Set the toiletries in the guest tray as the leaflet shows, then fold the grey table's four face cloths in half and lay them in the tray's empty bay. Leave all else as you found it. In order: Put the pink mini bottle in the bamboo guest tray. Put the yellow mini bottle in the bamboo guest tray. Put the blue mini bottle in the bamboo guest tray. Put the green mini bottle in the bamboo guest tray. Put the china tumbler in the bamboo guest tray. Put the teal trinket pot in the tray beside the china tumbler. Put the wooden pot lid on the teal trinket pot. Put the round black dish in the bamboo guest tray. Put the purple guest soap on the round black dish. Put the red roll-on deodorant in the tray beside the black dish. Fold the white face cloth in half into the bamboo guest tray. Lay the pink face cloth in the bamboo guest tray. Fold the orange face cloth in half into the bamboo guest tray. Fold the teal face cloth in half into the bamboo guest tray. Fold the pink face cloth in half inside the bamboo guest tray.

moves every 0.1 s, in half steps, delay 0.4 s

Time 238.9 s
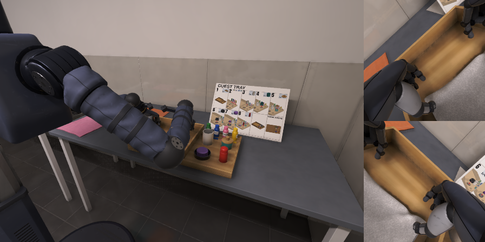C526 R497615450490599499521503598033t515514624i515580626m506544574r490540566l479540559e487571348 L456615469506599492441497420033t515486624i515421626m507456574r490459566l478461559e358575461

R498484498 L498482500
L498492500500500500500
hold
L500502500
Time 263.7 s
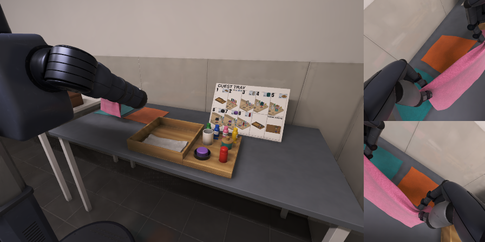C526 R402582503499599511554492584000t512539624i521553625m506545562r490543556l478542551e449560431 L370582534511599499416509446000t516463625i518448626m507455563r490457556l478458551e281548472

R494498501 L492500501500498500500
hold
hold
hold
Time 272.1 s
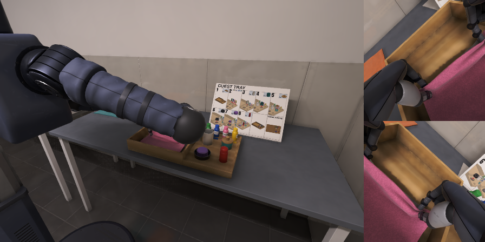C526 R495621446488599495521507597000t513539624i521553625m506545562r490543556l478542551e500550347 L454621464503599488440492420000t515464625i518448626m507455563r490457556l478458551e357573463

R500502500
hold
hold
R502500502t503512496i498488495m500500501r499500501 L501500504t501483494i502516493m500500501r500500501l500500501
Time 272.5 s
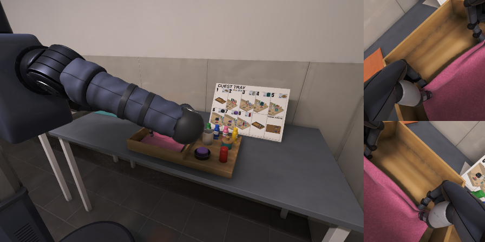C526 R496623447488599494521508597000t513539624i521553625m506545562r490543556l478542551e500551349 L455623465504599487441492420000t515464625i518448626m507455563r490457556l478458551e358574463

R503500507t503495500i497504500m500499505r500500503l501499503 L503500507t500501499i499497500m500501505r500501502
R505500507t503476501i496524501m500499506r500498508l501498507 L503498507t500521500i498474501m500499507r500502505l501501504
R503500507t504470501i497532501m500498508r500499506l500498505 L503498507t500528499i499471500m500501509r500503509l501502505
R501498506t501471500i497530500m500499508r500499503 L502498509t500528499i499472499m500502505
R501498508t500486499i498514499r500500502l500500502 L503498507t500514499i499485498m500501504
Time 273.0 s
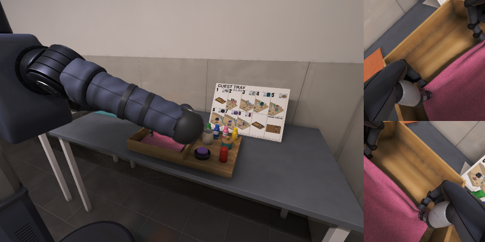C526 R496623448488599494521508597000t513536624i518554625m506544565r490542558l479541553e499552349 L455623466503599487441492420000t515465625i516446626m507456565r490457557l478458552e358573463

R502494509t500496499r500500502 L503496507t500504500m500500502r500500502l500500502
R503492507i500499500 L505492507i500498500
R505490507502500498500t500501500r500500502l500500501 L505490507502500498500t500499500l500500502
R503488507 L503488505504500499500
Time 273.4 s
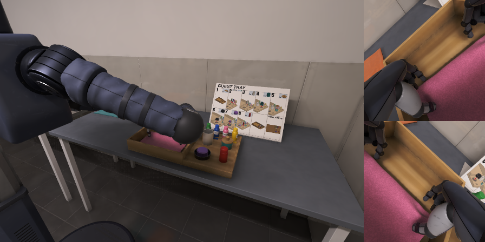C526 R497623449488599494521508597042t515507625i515586625m506543574r490541563l478540557e499552350 L456622467503599487441491420040t515492624i515416626m507457572r490460565l479460556e358573463

R503484507502500498500r500499501 L501486506
R503484505l501499501 L501484506502500498500l500501501
R503484505502500498500 L501484506502500498500
R501482504504500499500 L501482504502500498500e502488509
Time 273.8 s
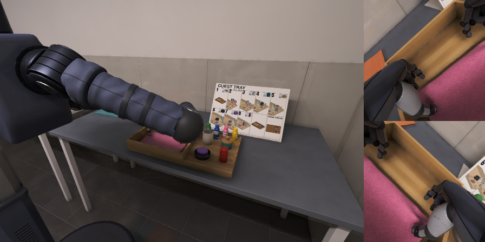C526 R497621451488599495521507597041t515508624i515585625m506543574r490541565l478540559e500552351 L457620469504599488441493420041t515492625i515414626m507456574r490460566l478460558e359572464

R501472504504500499500 L502472502504500499500
R502460502504500499500 L500460502504500499500
R500450500504500499500 L500452502505500497500l501500500
R500448500505500497500 L500450502504500499500
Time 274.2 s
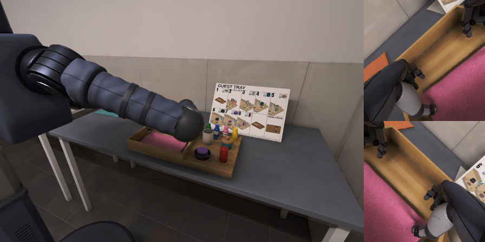C526 R498617452489599497521505598041t515508624i515585625m506543574r490540566l479539560e500551351 L457617470505599490441495420041t515491624i515414626m507456574r490460566l478461559e359571465

R500460500 L500460500504500499500
R500474500502500498500 L500472500
R500488500502500500500 L500488502
hold
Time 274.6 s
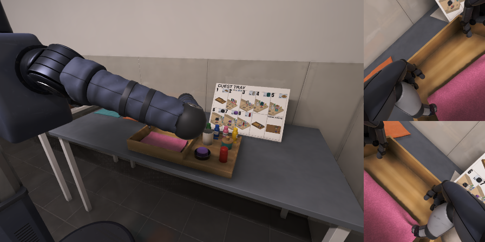C526 R498607452491600501521501598041t515508624i515585625m506543574r490540566l479539560e501547349 L457608471506600494441499419041t515492624i515414626m507456574r490460566l479461559e359568467

L500500500
hold
R498500502 L498500500
R491500506 L491500504
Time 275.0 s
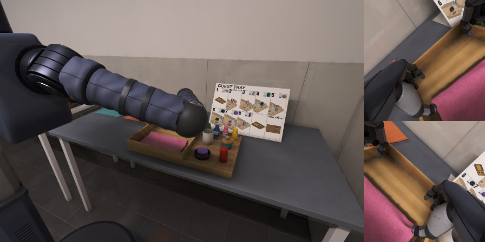C526 R498604452491600502522500598041t515508624i515585625m506543574r490540566l479539560e502546348 L457604471507600495441500419041t515492624i515414626m507456574r490460566l479461559e360567468

R482498511e502500511 L482500511
R466498518 L465500522
R452498528 L452500530500502500500e453500524
R436500537500502500500 L438500540e435496531
R425500543 L429498546500502500500
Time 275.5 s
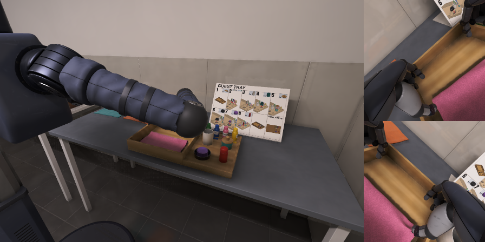C526 R497604453491600502521500598041t515508624i515585625m506543574r490540566l479539560e502546349 L455604472507600495441500419041t515492624i515414626m507456574r490460566l479461559e358567469

R418500548500502500500 L420500550500502500500
R416498550 L415500552
R414498549500502500500 L415500552500502500500
R414500549 L417500552e411484518
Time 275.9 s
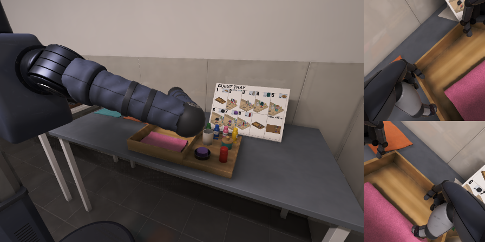C526 R484604461491600502522500597041t515508624i515585625m506543574r490540566l479539560e500551357 L443604480507600495440500420041t515492624i515414626m507456574r490460566l479461559e345567474

R414502549500502500500 L417500554500502500500
R416502550 L417502554500502500500
R418506550500502498500e460524572 L419508552
R422510549500504498500 L424510551500504500500
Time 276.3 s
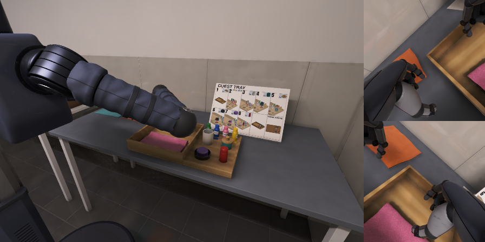C526 R466604471491600502524500597041t515508624i515585625m506543574r490540566l479539560e495560371 L425604491507600495439500421041t515492624i515414626m507456574r490460566l479461559e326566478

R426514548 L427514554
R426518548502504500500 L429518554500504500500
R429518546 L431520553e440474493
R431518544502504498500 L434518549502502498500
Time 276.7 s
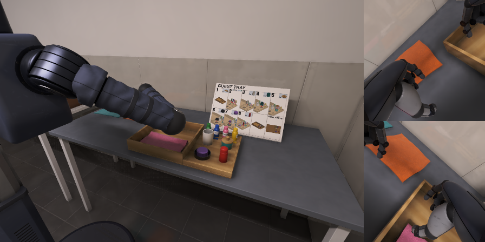C526 R448605482492600502525500597041t515508624i515585625m506543574r490540566l479539560e486565387 L408605502507600495437501422041t515492624i515414626m507456574r490460566l479461559e308562479

R440516540 L443514543502502498500
R450514531 L453514534
R468508521502502500500 L467508524500502500500
R479504513 L479506516
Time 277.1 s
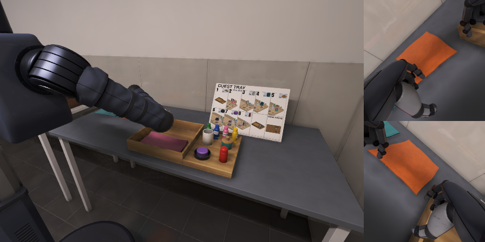C526 R433609492492600503528499596041t515508624i515585625m506543574r490540566l479539560e474570399 L393609513507600495436501424041t515492624i515414626m507456574r490460566l479461559e295557477

R491502506 L491502506
hold
hold
hold
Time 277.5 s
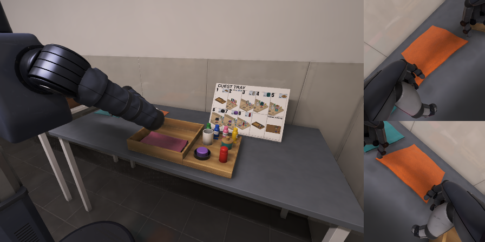C526 R425611497492600504529499596041t515508624i515585625m506543574r490540566l479539560e467571404 L386611519508600496434502425041t515492624i515414626m507456574r490460566l479461559e290555476

hold
hold
R502500498 L502500498
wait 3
B503500500
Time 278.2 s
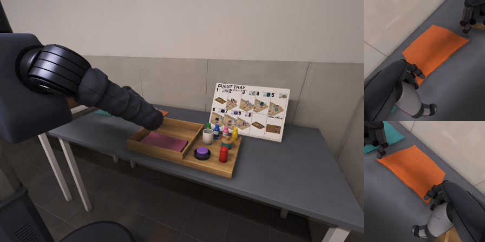C526 R425611497492600504529498596041t515508624i515585625m506543574r490540566l479539560e467571405 L385611519508600496434502424041t515492624i515414626m507456574r490460566l479461559e290555476

B513500500
B528500500
B542500500
B552500500
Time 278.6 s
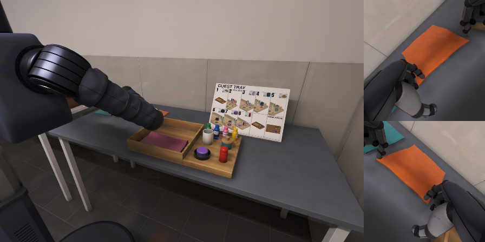C526 R425611497492600504529498596041t515508624i515585625m506543574r490540566l479539560e467571405 L386611519508600496434502424041t515492624i515414626m507456574r490460566l479461559e290555476

B559500500
B561500500
B559500500
B554500500
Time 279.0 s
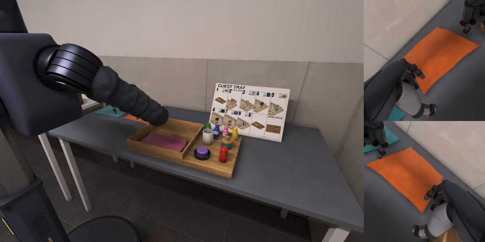C526 R433611512492600504529498596041t515508624i515585625m506543574r490540566l479539560e475571419 L393611533508600496435502424041t515492624i515414626m507456574r490460566l479461559e298555490

B545500501
B533500501
B518500500
hold
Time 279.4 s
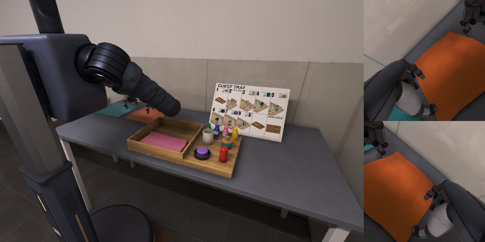C526 R445611534492600504529498596041t515508624i515585625m506543574r490540566l479539560e486571441 L405611556507600495434501424041t515492624i515414626m507456574r490460566l479461559e309555512

hold
hold
hold
hold
